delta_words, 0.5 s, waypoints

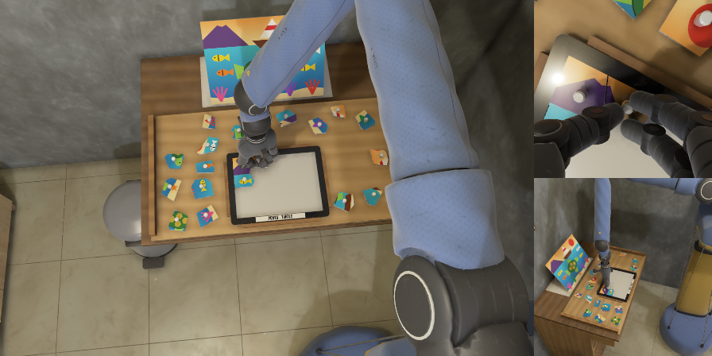R -32 1302 540, 0 100 0, 87 0 49, 0, tips 0 -11 177, 15 16 178, -15 8 177. Base. Camera 1348, 0 94 35, 100 0 0

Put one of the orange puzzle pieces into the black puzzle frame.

R up 8 away 1 open 19t500487500i500511500m500512501 B500500501
